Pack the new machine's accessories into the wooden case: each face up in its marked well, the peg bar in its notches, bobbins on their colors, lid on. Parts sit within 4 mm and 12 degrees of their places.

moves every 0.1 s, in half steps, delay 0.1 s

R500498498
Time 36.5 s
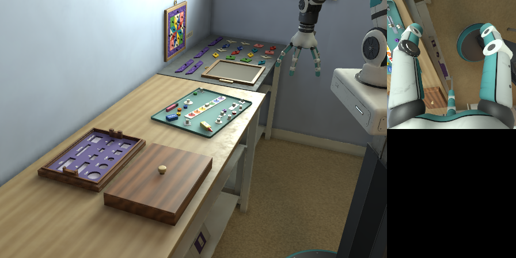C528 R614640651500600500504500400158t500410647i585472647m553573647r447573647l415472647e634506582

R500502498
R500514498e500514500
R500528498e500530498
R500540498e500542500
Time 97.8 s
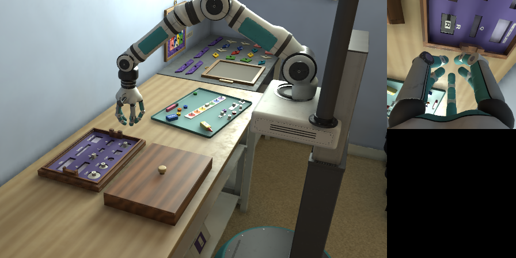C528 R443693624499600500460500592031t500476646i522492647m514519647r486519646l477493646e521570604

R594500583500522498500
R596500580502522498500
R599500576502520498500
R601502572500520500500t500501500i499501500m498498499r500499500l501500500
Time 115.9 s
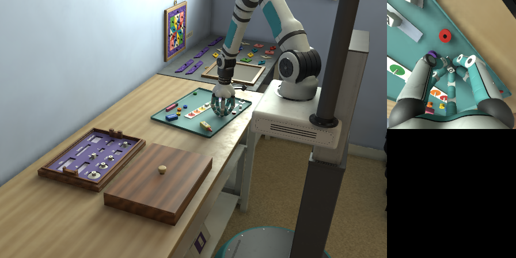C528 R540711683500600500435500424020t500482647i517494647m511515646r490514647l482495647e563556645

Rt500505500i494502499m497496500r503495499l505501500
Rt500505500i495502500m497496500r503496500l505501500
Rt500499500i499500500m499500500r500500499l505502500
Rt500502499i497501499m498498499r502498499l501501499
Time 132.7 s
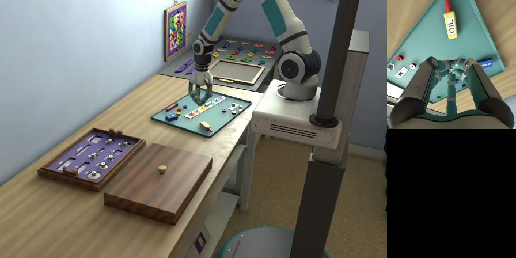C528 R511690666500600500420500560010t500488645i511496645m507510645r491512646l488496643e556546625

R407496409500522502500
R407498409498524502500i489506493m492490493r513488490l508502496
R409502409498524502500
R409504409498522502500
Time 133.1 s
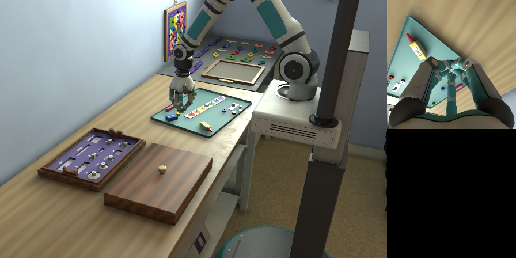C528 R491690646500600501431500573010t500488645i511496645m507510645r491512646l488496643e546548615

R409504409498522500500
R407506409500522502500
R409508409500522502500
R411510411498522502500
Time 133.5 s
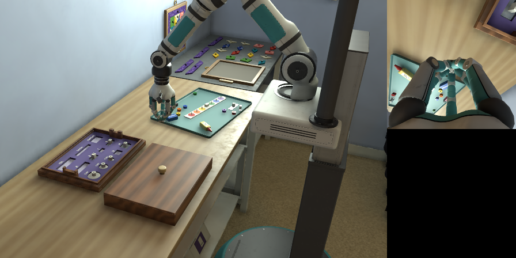C528 R470691626500600501445500583010t500488645i511496645m507510645r491512646l488496643e536553606

R411512411498522502500
R411516411500524502500
R413520413500522502500
R422524423498518502500i489507493m492489492r514487489
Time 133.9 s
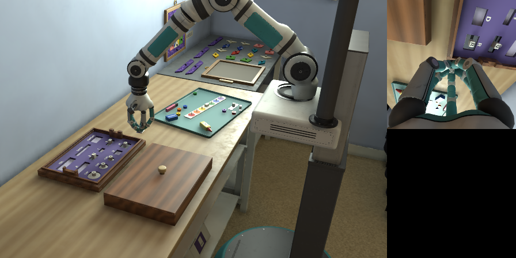C528 R450694606500600501461500592010t500488645i511496645m507510645r491512646l488496643e525563597

R436526435498516502500
R454526453500512502500
R470524470500508502500
R484520484
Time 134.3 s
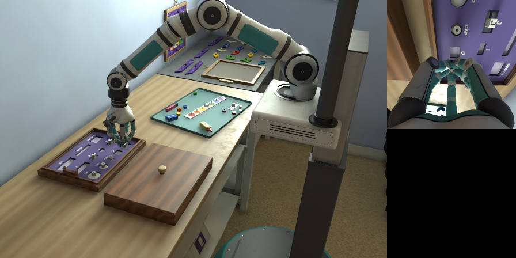C528 R435700591501600500472500596010t500488645i511496646m507510645r491512646l489496643e516575589

R495516493498502502500
hold
hold
hold
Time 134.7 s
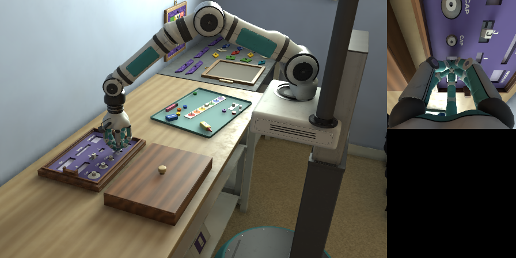C528 R433704588500600500474500597010t500488645i511496646m507510645r491512646l489496643e514580589

hold
hold
R503498505
hold
R504498503
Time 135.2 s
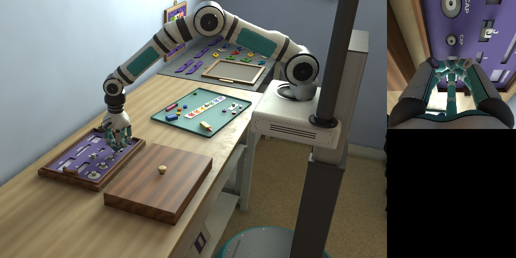C528 R433704589500600500474500597010t500488645i511496646m507510645r491512646l489496643e515579589

hold
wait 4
R500500498505496497500
R501502496507490495500
R501504494
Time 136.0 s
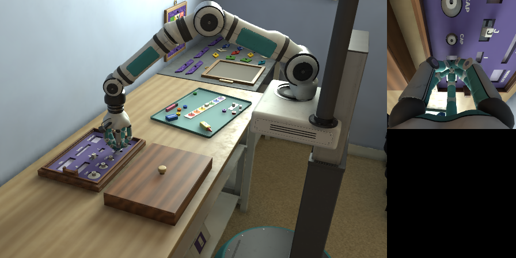C528 R433704589501600501473499596010t500488645i511496646m507510645r491512646l489496643e514580588

R502506498
R502508502500500500500
R502508502
R502508500i490508493m491489491r515487488l507502495
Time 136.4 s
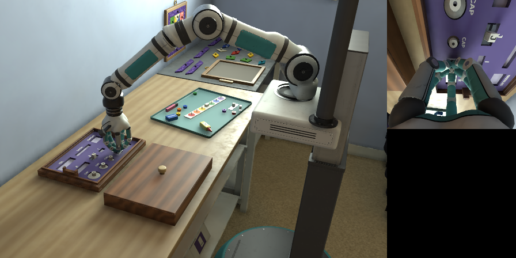C528 R433706588502600503470498595010t500488645i511496646m507510645r491512646l489496643e513582587

R502506500
hold
hold
hold
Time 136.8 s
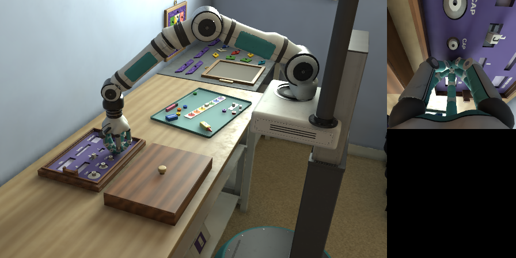C528 R433708588502600503470498595010t500488645i511496646m507510645r492512646l489496642e513583587

Rt500505498i495504497m495494496r508493495l504501498
Rt500499500i499500500m500499500r500499500l501500500
Ri501500500m500501500r500501500l499500500
Rr500501499
Rt500500499i501500499m500501499l499500499
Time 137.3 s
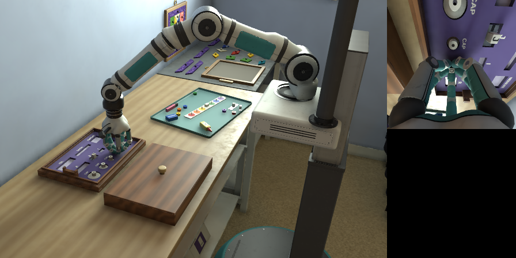C528 R433708588502600503470498595014t500486646i512496646m508512646r490514647l487496643e513583587

Rt500499499m501501499r500501499
Rt500498500i502500500l498499500
Rm501501500r499501500
Rl499500500
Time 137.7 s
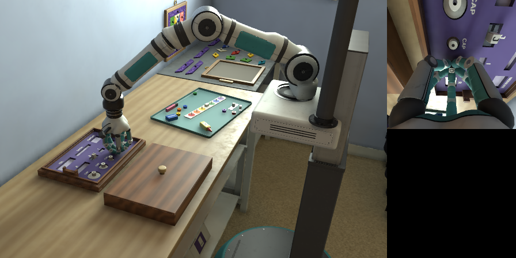C528 R433708588502600503470498595016t500485645i514496646m509513645r490515646l486495643e513583587

Rt500498501i503499501m501501501l498499502
Rt500497501m501502501l497499503
Rt500497501m501502501r500500501
Ri502499500m501501501l499500502
R502494500
R502484500l500500501
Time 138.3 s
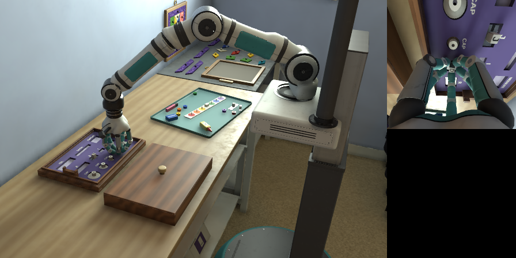C528 R433708588502600503470498595021t500482646i517495647m510515647r489515647l482494646e513583587

R509470507
R518456517
R536454535t500498500i502499500m501501500r499501500l498499500
R557458554
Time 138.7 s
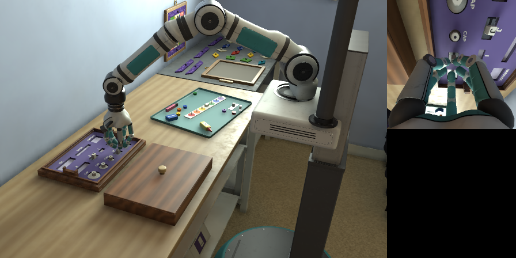C528 R435701590502600503470498595021t500481647i518494646m511515647r489515647l482494647e515578588

R575466571500498500500i501500500
R587472585m501501500
R593480589498498500500
R595486590
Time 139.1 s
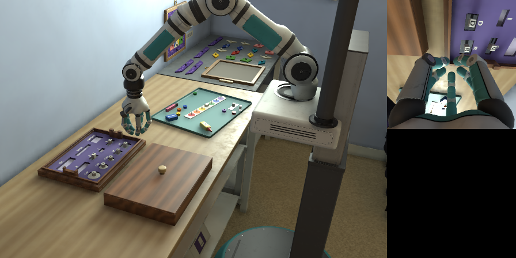C528 R452694607501600502469498595024t500480647i519494646m512516647r488516647l480493647e524564595

R595492592500498500500
R595494592
R595496592
R595498590500498498500
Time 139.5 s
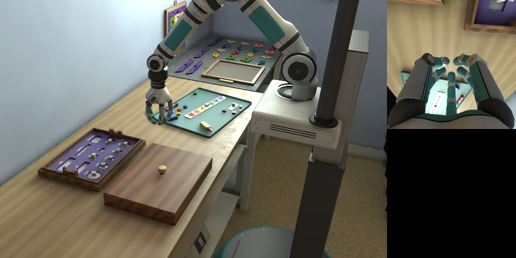C528 R472693627501600502468499595025t500480647i519494646m512517647r488516647l480493647e535554605

R595500590
R595502592500498500500
R595502592
R595504592
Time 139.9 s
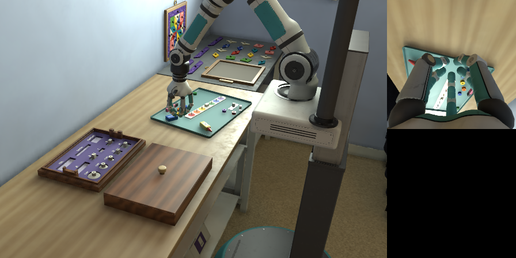C528 R493693647501600501466500594025t500480647i519494646m512517647r488516647l480493647e544549615

R593506589500498500500
R593508589
R595508592
R595510592502498500500
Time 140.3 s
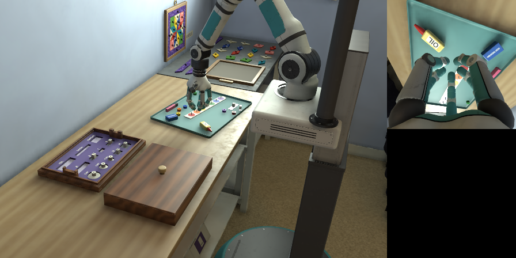C528 R513695667500600500465500594025t500480647i519494646m512517647r488516647l480493647e553548626

R593510589
R593512589500498498500
R593514589
R591516589500498500500
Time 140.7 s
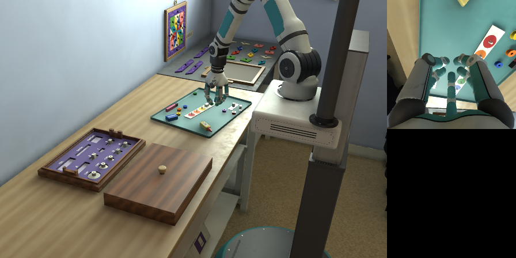C528 R534698686500600500464500593025t500480647i519494646m512517647r488516647l480493647e563550637

R586516582
R575518573
R559516558
R543514542
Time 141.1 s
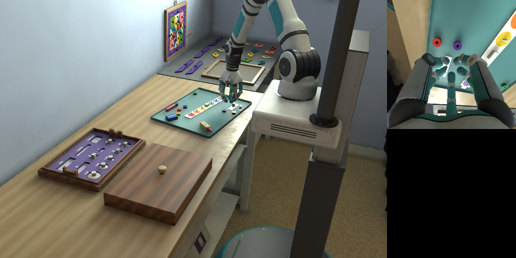C528 R551702704499600499463500593025t500480647i519494646m512517647r488516647l480493647e572555648

R529512526
R516510512
R507506505
hold
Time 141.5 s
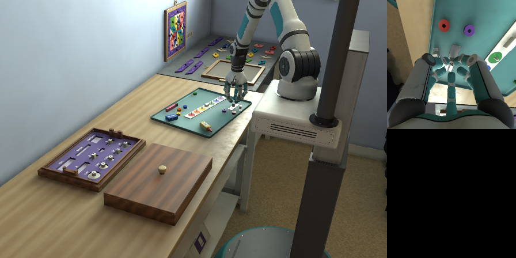C528 R557705709500600500463500593025t500480647i519494646m512517647r488516647l480493647e575559653

hold
R501498496500498500500
hold
hold
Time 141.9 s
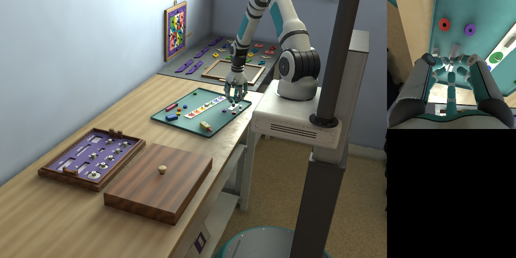C528 R557705709500600500462500593025t500480647i519494646m512517647r488516647l480493647e575560653

R500508498
R501518496
R501520496
R500516498
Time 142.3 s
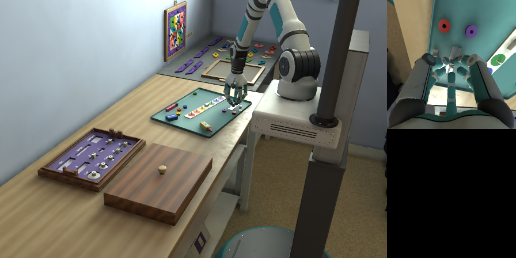C528 R557708709500600499462501593025t500480647i519494646m512517647r488516647l480493647e574561654

R500510498
R500506498
R500502498
hold
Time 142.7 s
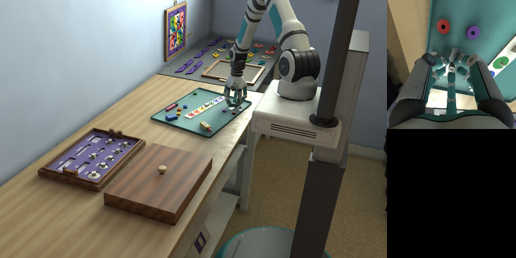C528 R557710709500600500462500593025t500480647i519494646m512517647r488516647l480493647e574563655

Rt500502500i499500500m499498500r501498500l502501500
Rt500505500i496501500m497496500r503495500l505502500
Rm497496500
Rt500505500i495501500m496495500r504495500l505502500
Rt500505500i495502500m496495500r504495500l505502500
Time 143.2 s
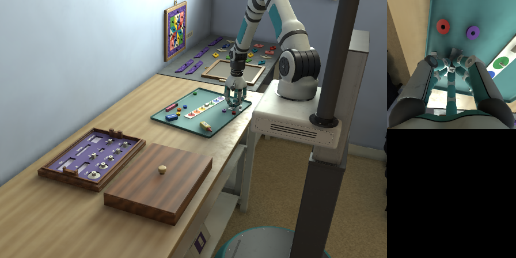C528 R557710709500600500462500593016t500484647i516495647m510513647r491512647l484495647e574563655

Rt500505500i495502500m496495500r504495500l505502500
Rt500500499i500500499m499499499r501499499l506502500
Rt500504498i494502497m496494496r505494496l506502497
Rt500509495i488504493m492489492r508489492l511504492
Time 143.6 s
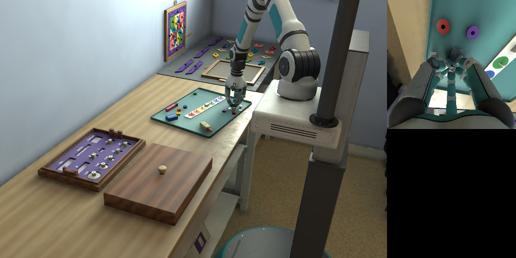C528 R557710709500600500462500593012t500486647i515495647m508511648r492511648l488496648e574563655

Rt500512493i482506489m488484488r511484488l516506488
Rt500512493i482506489m488484488
Rt500511494r511485488
Rt500510494
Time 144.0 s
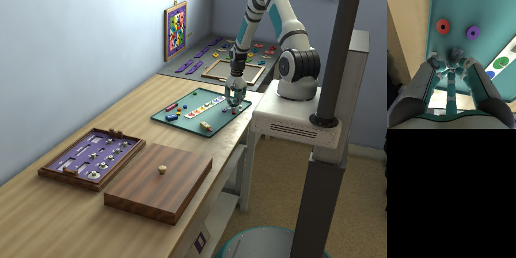C528 R557710709500600500462500593008t500488646i513495647m508510647r493509647l489496646e574563655

hold
Rr511486489l515507490
hold
hold
R501498496
R501498494
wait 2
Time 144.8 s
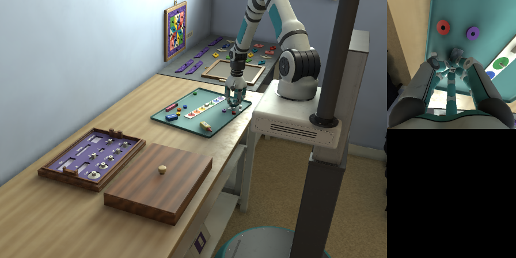C528 R557710709500600500462500593008t500488646i513495647m508510647r493509647l489496646e574563655

hold
R501488496
R499474494
R496456485
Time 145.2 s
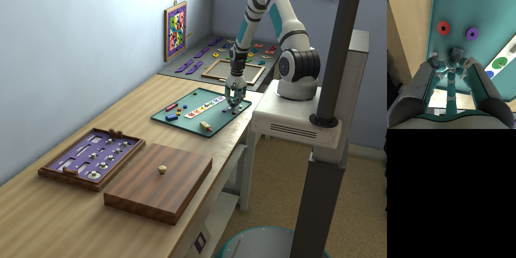C528 R557709708500600500462500593008t500488646i513495647m508510647r493509647l489496646e574562655

R493442475
R489430462
R487424450
R485430446i483507489r512487489l514508490
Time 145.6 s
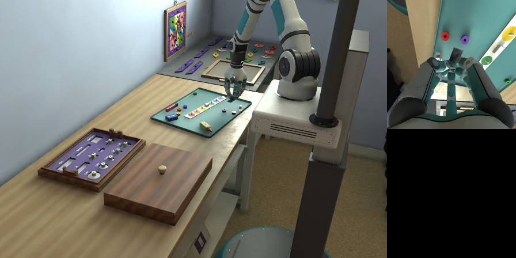C528 R554696702500600500462500593008t500488646i513495647m508510647r493509647l489496646e575553646

R485444446
R486464454
R489484464
R495500479
